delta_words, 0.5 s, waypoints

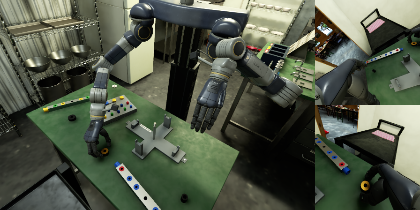R -196 648 453, 33 93 -17, -45 0 -89, 46, tips 15 16 124, 23 77 125, 7 77 125, -10 40 67, -22 39 60. L 175 404 433, 0 100 0, 48 0 88, 96, tips 15 12 123, 21 -106 124, 4 -106 125, -13 -107 122, -28 -104 102. Base. Camera 1527, 4 64 77, 100 -6 0

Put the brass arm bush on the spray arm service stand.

R down 11 tipaway 0 close 17t500508500i500490500m500490500r500500499l500500501 L right 0 tipaway 0 B500500500
